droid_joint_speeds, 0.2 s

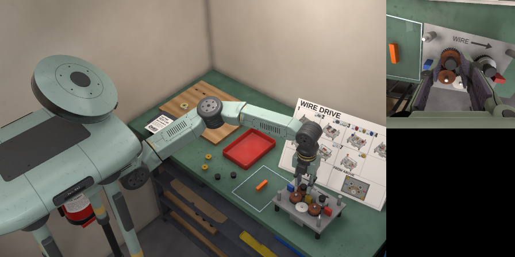R joints 6 107 95 69 72 92 -90, 696 -407 111, 0 0 -100, 28 -96 0, 37. Torso joints 614. Camera -168 -1031 1335, 42 62 -66, 77 -63 -10

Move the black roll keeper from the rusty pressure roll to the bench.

[0.00, 0.00, 0.00, 0.00, 0.00, 0.00, 0.00, 0.88, 0.000]
